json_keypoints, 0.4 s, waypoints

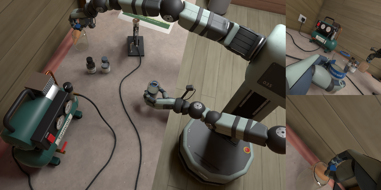R 357 -865 1022, 9 -19 -98, 37 -90 21, 15, tips 14 24 104, 18 48 105, 4 55 105, -10 47 102. L 386 -398 974, -33 -92 -18, -94 34 -1, 41, tips 13 -10 104, 17 -63 105, 4 -64 105, -10 -64 102. Camera 838 -140 1747, -45 -30 -84, -62 78 5
{"right": {"points": [346.7, -842.4, 1139.4, 350.6, -849.8, 1018.4, 363.6, -881.0, 1025.7], "thumb": [13.8, 24.3, 104.2], "index": [18.4, 48.3, 104.6], "middle": [4.0, 54.7, 105.1], "ring": [-10.3, 46.5, 101.7]}, "left": {"points": [425.9, -287.3, 996.4, 357.2, -387.9, 974.2, 414.3, -408.6, 974.8], "thumb": [13.0, -9.8, 104.5], "index": [17.4, -62.6, 105.1], "middle": [3.6, -63.7, 105.4], "ring": [-10.3, -63.8, 102.2]}}

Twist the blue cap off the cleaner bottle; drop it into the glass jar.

{"right": {"points": [353.3, -840.5, 1131.5, 356.4, -847.3, 1010.4, 369.9, -879.1, 1017.7], "thumb": [13.8, 23.2, 104.2], "index": [18.4, 49.5, 104.7], "middle": [4.2, 55.3, 105.1], "ring": [-10.3, 47.5, 101.6]}, "left": {"points": [426.0, -287.2, 997.9, 364.5, -390.2, 975.3, 407.0, -405.7, 975.3], "thumb": [14.3, -32.7, 100.5], "index": [17.1, -51.6, 103.0], "middle": [4.0, -56.5, 103.6], "ring": [-9.9, -59.6, 101.5]}}
